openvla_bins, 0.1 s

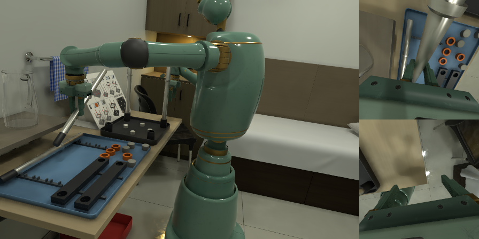R -50 -143 1577, -11 95 29, 19 -27 95, 110. L -407 -30 948, -10 92 37, 97 17 -15, 24. Base. Camera 1231, 11 -95 -29

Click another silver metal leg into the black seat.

128 128 128 128 128 128 255 133 117 137 142 131 125 0 128 128 128
